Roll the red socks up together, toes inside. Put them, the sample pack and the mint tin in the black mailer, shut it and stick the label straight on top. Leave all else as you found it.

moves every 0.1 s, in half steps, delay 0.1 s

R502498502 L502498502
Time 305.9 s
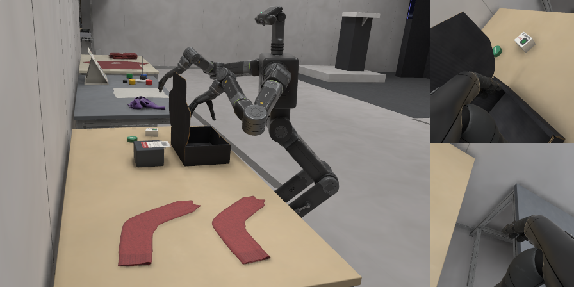C518 R444600787500600500400500503096t515488623i521606624m504606625r487607622l472604602e508579850 L490613698500600500600500497096t515512623i521394624m504394625r487393622l472396602e545596631

hold
R506500497498498500500
R510504488496494499500
R515508479491488495500
R521510470487484494500e505504505
R528512461483480493500e505504507
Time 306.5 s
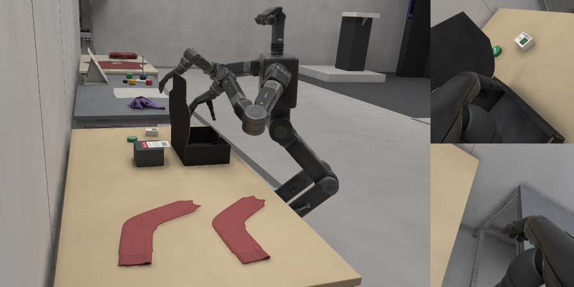C518 R445602785502600498400502499096t515488623i521606624m504606625r487607622l472604602e508580850 L490613698500600500600500497096t515512623i521394624m504394625r487393622l472396602e545596631

R535514454479478493500e508508509
R544516446476474490500e510514509
R555512438470470489500e512516512
R564508433465468485500e512516512
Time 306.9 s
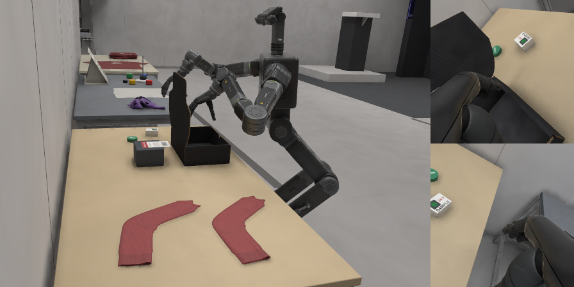C518 R452604776508599486401506484096t515488623i521606624m504606625r487607622l472604602e510582852 L490613698500600500600500497096t515512623i521394624m504394625r487393622l472396602e545596631

R573504427459468484500e514518514
R583496424455466483500e517520515
R593486424450468480500e519520517
R599472427445470477500e519522517
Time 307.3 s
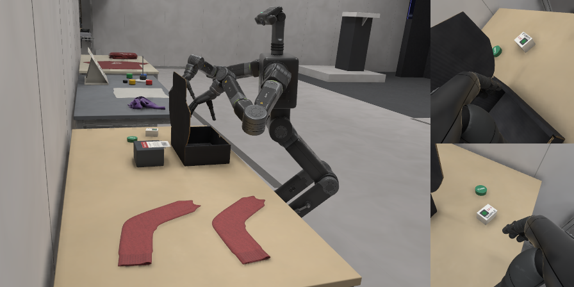C518 R465605761522591465408508462096t515488623i521606624m504606625r487607622l472604602e512585854 L490613698500600500600500497096t515512623i521394624m504394625r487393622l472396602e545596631

R602458432439472474500e521522519
R602444441436476470500e524522520
R597428451433484464500e526522520
R587414463432490458500e526520520
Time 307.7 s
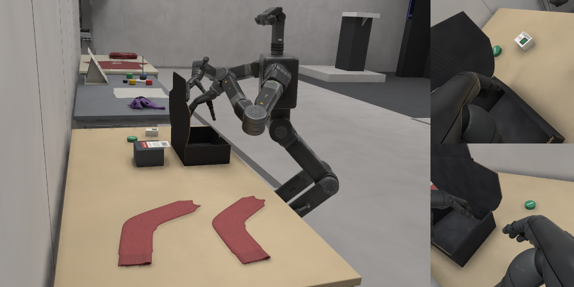C518 R487596745547563438419503442096t515488623i521606624m504606625r487607622l472604602e517589858 L490613698500600500600500497096t515512623i521394624m504394625r487393622l472396602e545596631

R569406478433498450500e528518522
R552398494434504442500e528514524
R530394507440510431500e529510526
R506396521444514418500e527504526
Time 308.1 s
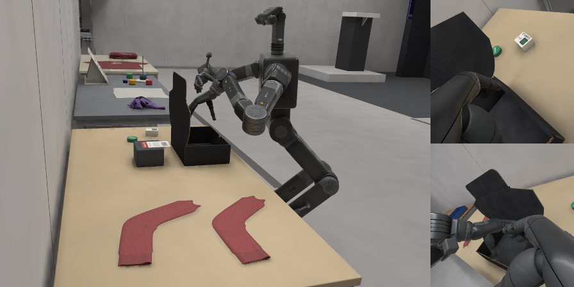C518 R499579740560521423420503440096t515488623i521606624m504606625r487607622l472604602e521591862 L490613698500600500600500497096t515512623i521394624m504394625r487393622l472396602e545596631

R484400535450516407500e525498526
R465412544454514396500e525494528
R448420553455510388500e523490529
R435430559456508380500
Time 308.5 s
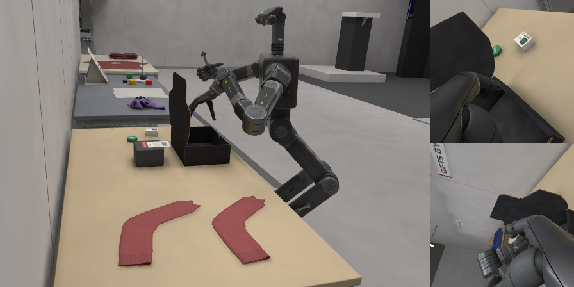C518 R497558746546462420423529443096t515488623i521606624m504606625r487607622l472604602e526591867 L490613698500600500600500497096t515512623i521394624m504394625r487393622l472396602e545596631

R427446563455504378500
R421460564453502372500
R417478562450502368500
R416494558446502367500
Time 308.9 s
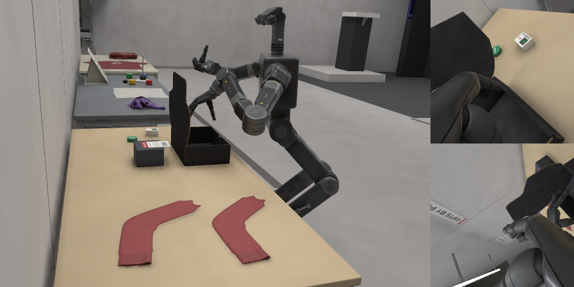C518 R481546758493423437460560431096t515488623i521606624m504606625r487607622l472604602e530587872 L490613698500600500600500497096t515512623i521394624m504394625r487393622l472396602e545596631

R421512551444504367500
R428528542442506372500
R438542532446510379500e492484499
R449552523446514383500e485490492
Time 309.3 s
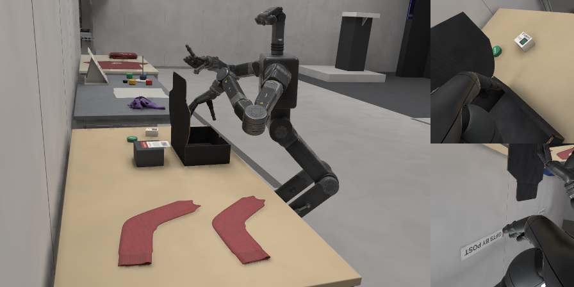C518 R463548769427441465507545411096t515488623i521606624m504606625r487607622l472604602e531582875 L490613698500600500600500497096t515512623i521394624m504394625r487393622l472396602e545596631

R462558514447516387500e480486487
R473562509450520391500e475488484
R485564505453522398500e475490482
R496562499458526404500e473490482
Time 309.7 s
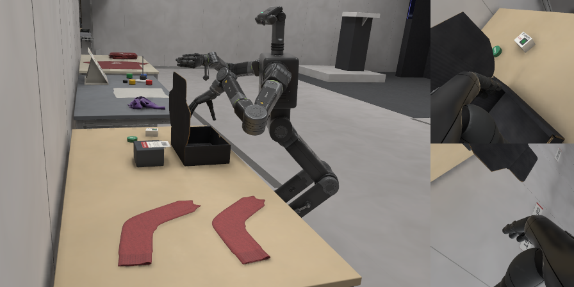C518 R454561773401500486514500401096t515488623i521606624m504606625r487607622l472604602e527580872 L490613698500600500600500497096t515512623i521394624m504394625r487393622l472396602e545596631

R508560497461528409500e472488478
R517554493464530415500e472486478
R523550494469530420500e474488480
R527542493473530425500e474486478
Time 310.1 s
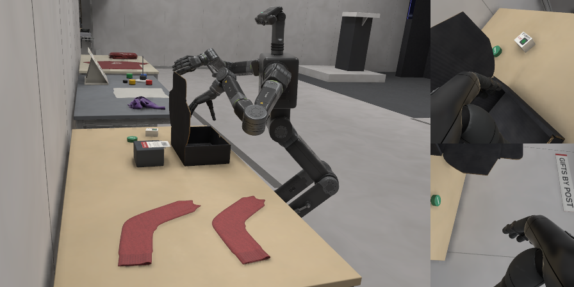C518 R455575773417555495488473405096t515488623i521606624m504606625r487607622l472604602e522578869 L490613698500600500600500497096t515512623i521394624m504394625r487393622l472396602e545596631

R532538495478530431500e476486478
R536532494481532436500e478486479
R536528496485532444500e481488481
R534522496488530451500e483488483
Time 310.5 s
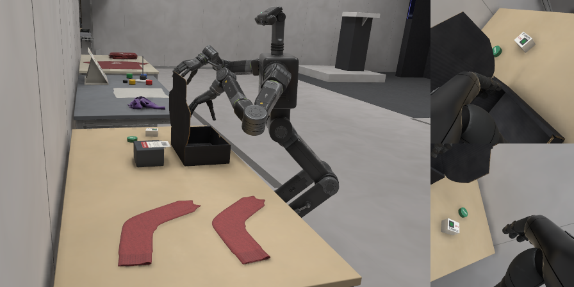C518 R462585772450587497455471415096t515488623i521606624m504606625r487607622l472604602e518576865 L490613698500600500600500497096t515512623i521394624m504394625r487393622l472396602e545596631

R532518499491526455500
R530512499493524461500
R529510501496522466500
R527508502497520472500
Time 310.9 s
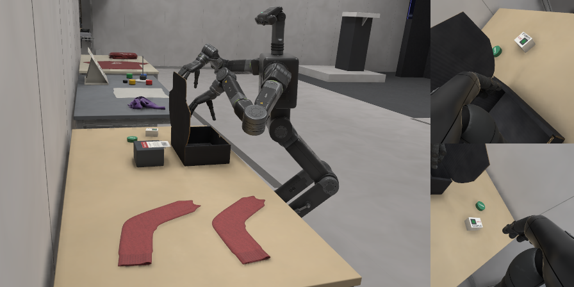C518 R469589771478598497433483427096t515488623i521606624m504606625r487607622l472604602e515574862 L490613698500600500600500497096t515512623i521394624m504394625r487393622l472396602e545596631

R522506500498516478500
R516502501499512482500
R512500502500510488500
R509500503501506492500
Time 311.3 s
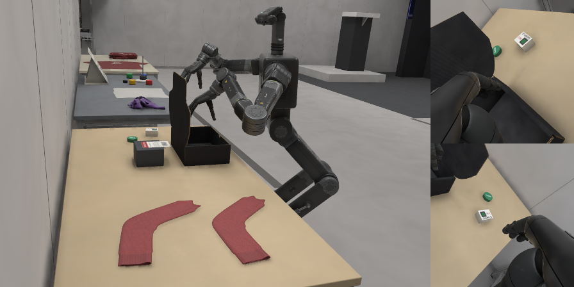C518 R474591771494600498424494436096t515488623i521606624m504606625r487607622l472604602e513573860 L490613698500600500600500497096t515512623i521394624m504394625r487393622l472396602e545596631

hold
hold
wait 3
R502496502
hold
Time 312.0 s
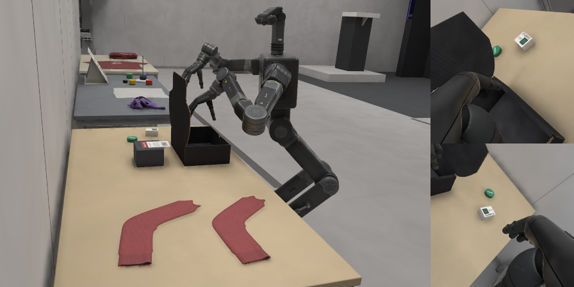C518 R475591771497600498422497438096t515488623i521606624m504606625r487607622l472604602e512573859 L490613698500600500600500497096t515512623i521394624m504394625r487393622l472396602e545596631

hold
R502498502
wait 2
B500502500
B498506500
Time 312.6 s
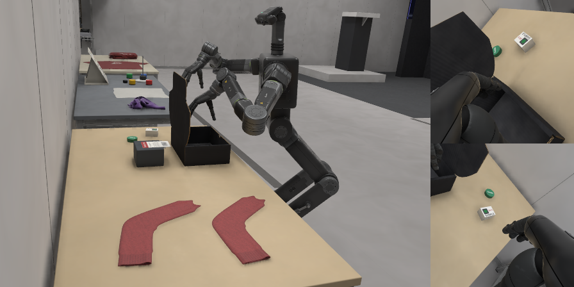C518 R475591771497600498422497438096t515488623i521606624m504606625r487607622l472604602e512573859 L490613698500600500600500497096t515512623i521394624m504394625r487393622l472396602e545596631

B496512501
B495518501
B494524502
B492529502
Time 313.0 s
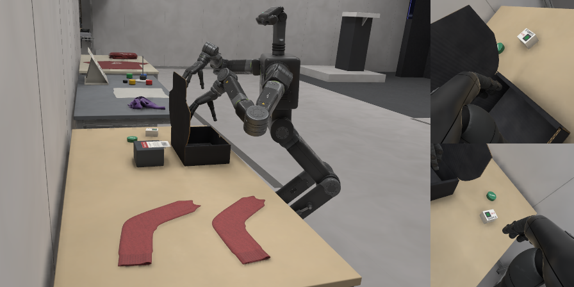C518 R477591765497600498422496437096t515488623i521606624m504606625r487607622l472604602e514573852 L492613691500600500600500498096t515512623i521394624m504394625r487393622l472396602e547596624

B490535502
B489540502
B487545502
B486548503
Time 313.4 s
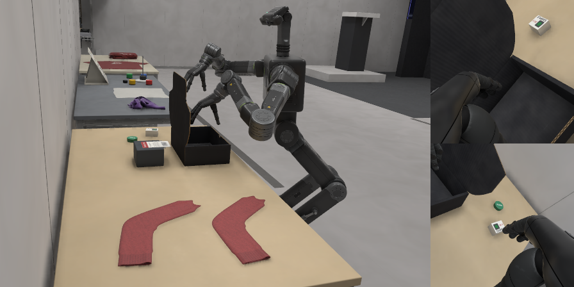C518 R480591751497600498422497437096t515488623i521606624m504606625r487607622l472604602e516573840 L496613677500600500600500498096t515512623i521394624m504394625r487393622l472396602e551596612

B485554503
B484557504
B483561503
B482564504
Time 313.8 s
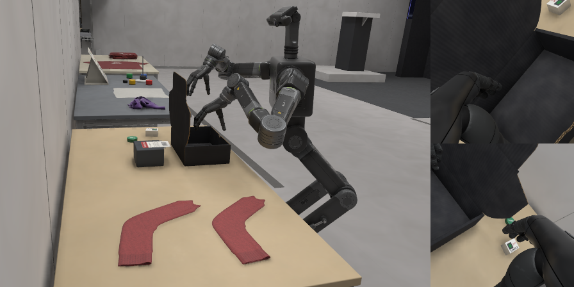C518 R486591727497600498423497436096t515488623i521606624m504606625r487607622l472604602e521573818 L502613654500600500600500499096t515512623i521394624m504394625r487393622l472396602e557596591

B481567504
B480568504
B480571504
B480572504
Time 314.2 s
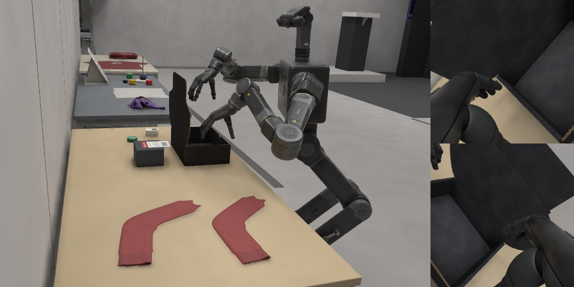C518 R494591694497600498424497435096t515488623i521606624m504606625r487607622l472604602e529573783 L512613621500600500600500500096t515512623i521394624m504394625r487393622l472396602e569596556

B479573504
B480571504
B479573505
B480571504
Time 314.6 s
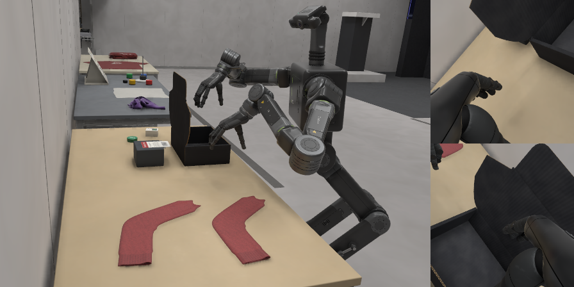C518 R503591663497600498425497434096t515488623i521606624m504606625r487607622l472604602e536573752 L521613590500600500600500502096t515512623i521394624m504394625r487393622l472396602e579596525

B480571504
B481569504
B481567504
B481565504
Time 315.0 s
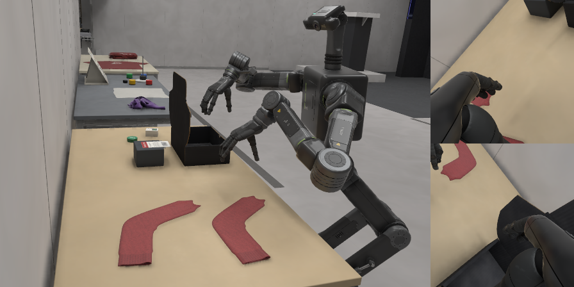C518 R510591637497600498425497434096t515488623i521606624m504606625r487607622l472604602e542573730 L529613564500600500600500503096t515512623i521394624m504394625r487393622l472396602e586596504

B483561504
B484558504
B485553503
B486549502
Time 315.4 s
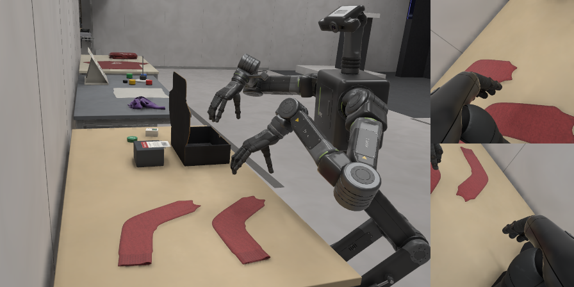C518 R518590610497600498426497433096t515488623i521606624m504606625r487607622l472604602e549573703 L538613538500600500600500504096t515512623i521394624m504394625r487393622l472396602e596596478

B487546502
B489540502
B490535503
B491530502
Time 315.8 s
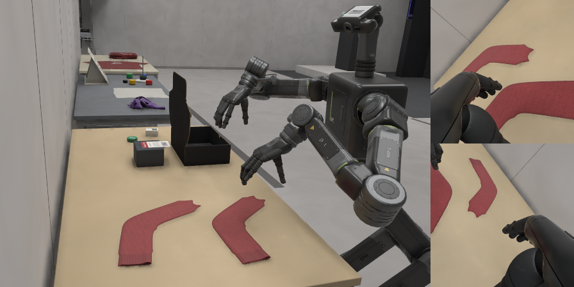C518 R524590592497600498426497432096t515488623i521606624m504606625r487607622l472604602e554573684 L544613520500600500600500504096t515512623i521394624m504394625r487393622l472396602e602596459

B493524501
B495518501
B497513501
B498507501
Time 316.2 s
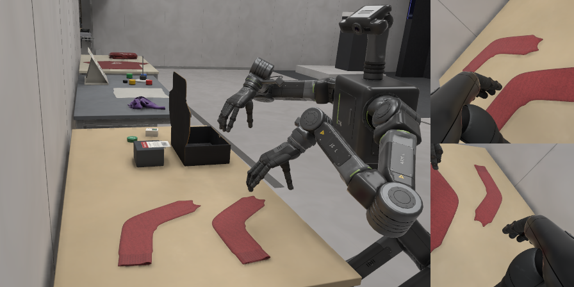C518 R527590582497600498427497432096t515488623i521606624m504606625r487607622l472604602e558573672 L548613509500600500600500505096t515512623i521394624m504394625r487393622l472396602e607596447

hold
hold
hold
hold
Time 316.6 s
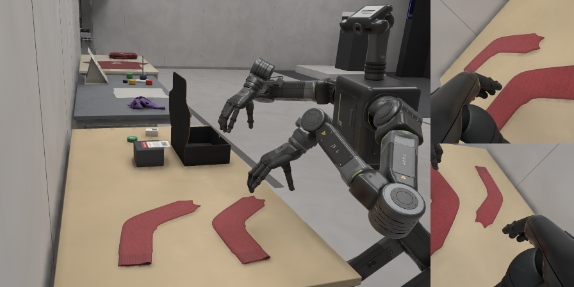C518 R527591582497600498427497432096t515488623i521606624m504606625r487607622l472604602e558573672 L548613509500600500600500505096t515512623i521394624m504394625r487393622l472396602e607596447

hold
hold
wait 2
R500500502 L500500502
R500512502e497530492 L500510502e497524507
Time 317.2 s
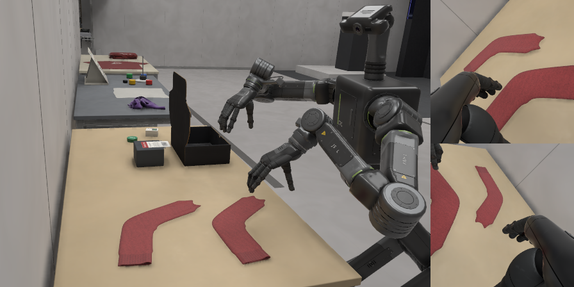C518 R527591581497600498427497432096t515488623i521606624m504606625r487607622l472604602e558573671 L548613509500600500600500505096t515512623i521394624m504394625r487393622l472396602e608596446

R500528502e491566483 L498530500500500498500e492556515
R500544500500500498500e486590478 L496552501499500496500e490574514
R500542502e484586478 L494556501499500496500e491564508
R502528502500500500500e487566480 L496544501499500496500e492544501
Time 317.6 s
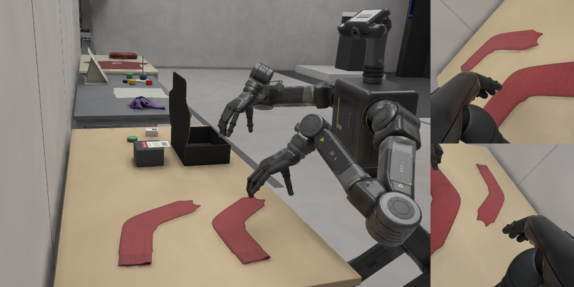C518 R527595581498600498427497432096t515488623i521606624m504606625r487607622l472604602e556583669 L547619509501600500600499505096t515512623i521394624m504394625r487393622l472396602e607604448

R502508502500500502500e491540485 L500520500
Re496514490
hold
hold
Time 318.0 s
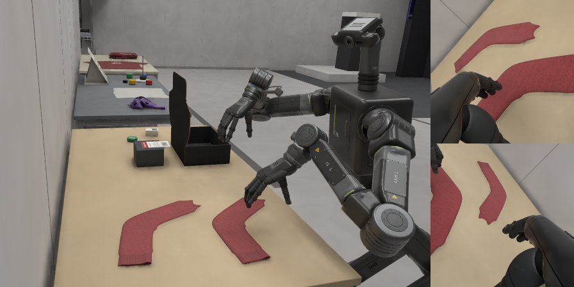C518 R527599581497600498427497432096t515488623i521606624m504606625r487607622l472604602e554592666 L547624509503600500600497505096t515512623i521394624m504394625r487393622l472396602e606609448

R502500502
Rt500501500i500499500m500499500r500499500l500499500 Lt500499500i500501500m500501500r500501500l500501500
R497504496t500506501i500494501m500493500r500493500l500495503 L491500497t500494501i500506501m500507500r500507500l500505503
R490510489t500512501i500489501m500488500r500488500l500492504 L478502489t500489501i500511501m500512500r500512500l500508504
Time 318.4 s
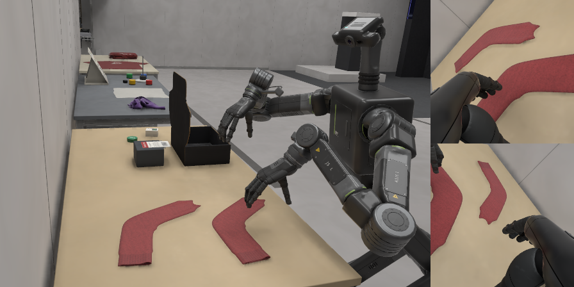C518 R527599581498600498427497432096t515490624i521603625m504604625r488604622l472603603e555592666 L546625509503600500600497505096t515510624i521397625m504396625r487396622l472397603e606609448

R478522475t500515501i500486501m500488500r500488500 L451506476500498502500t500485501i500514501m500512500r500512500
R466532463t500513500i500488500m500488500r500488500l501493503 L427510463t500487500i500512500m500512500r500512500l501507503
R458540452t500512500i500489500m500488500r500488500l501493503 L407512453500496502500t500488500i500511500m500512500r500512500l501507503
R453544447t500512500i500489500m500488500r500488500l500489503 L398514448t500488500i500511500m500512500r500512500l500511503
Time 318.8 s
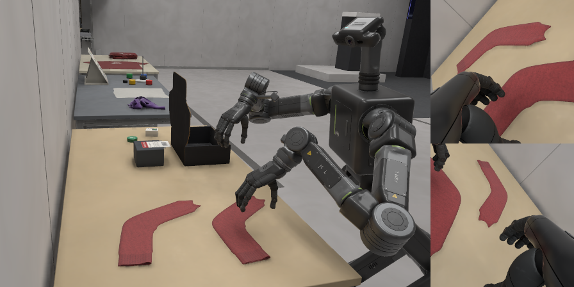C518 R522604576498600498427497432069t515505624i521588626m504590625r488590622l472594607e553594663 L536626503503600500600497506069t515495624i521412626m504410625r488410622l472406607e605609449

R452544445t500506500i500495500m500490500r500490500 L394514447501496504500t500494500i500505500m500505500r500505500
R453544447t500504500i500495500m500495500r500495500l500495500 L394514447499496504500t500496500i500505500m500505500r500505500l500505500
R453544447t500503500i500497500m500497500r500497500l500497499 L394514447499496504500t499500500i500501500m500501500l500504499
R451544447t500503500m500499500l500496500 L394512447499496504500t500493499i500505499m500503499
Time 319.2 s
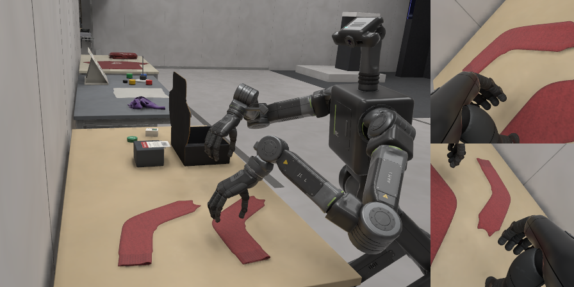C518 R511614564498600498427497432049t515515624i521579626m504579625r488579622l472583609e550598651 L513630492502600500600498508051t515486624i521421626m504420625r488420622l472417609e597610453

R450546445t500499500i500499500l500499500 L394514447t500498500i500501500m500502500l500502500
R451546447t500501500i500498500m500499500l500498500 L394512449499498504500t501495500i500503500m500502500
R453546447i500499500 L394512447499496506500t500502500i500499500
R453544447t500501500 L394512449t500502500i500499500
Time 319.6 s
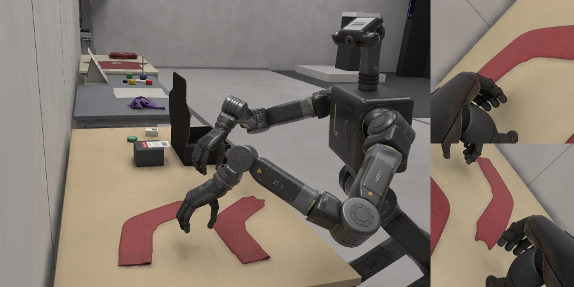C518 R502622555498600498427498432047t515515624i521577626m504578625r488578622l472581609e549600643 L495633482501600501600499510045t515482624i521423625m504422625r488421622l472419609e590610457

R453544447 L394512449499496504500
R453544447 L392512449499496504500
R453542449498502502500 L396512448
R455540451 L400512450499496506500
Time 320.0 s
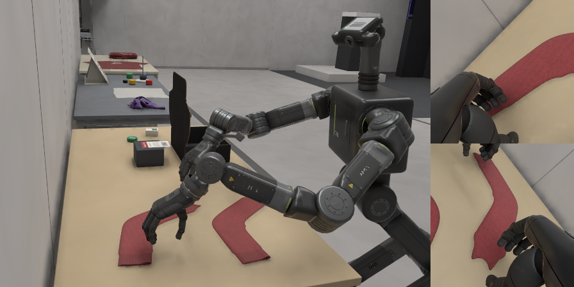C518 R492632543498600498427497432046t515516624i521577626m504577625r488578622l472580609e548601628 L472636471499600501599501513048t515484624i521422625m504422625r488421622l472419609e573605468

R463532459 L419508461
R475522472 L441504473
R488510486 L467498487
R495502497 L489496496
